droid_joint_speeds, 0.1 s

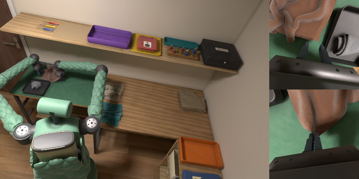R joints 107 19 -111 86 103 -75 -7, 855 29 55, 5 -2 -100, 94 -34 5, 4. L joints 94 39 -90 81 91 -90 -68, 932 256 91, 5 -2 -100, -94 34 -5, 34. Torso joints 478. Base. Camera -694 -215 1547, 63 -27 -73, -24 -96 15

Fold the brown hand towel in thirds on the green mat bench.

[0.00, 0.00, 0.00, 0.00, 0.00, 0.00, 0.00, 0.99, -0.07, 0.02, 0.00, 0.03, -0.03, 0.05, -0.07, 0.69, 0.000, 0.000, 0.000, 0.00]
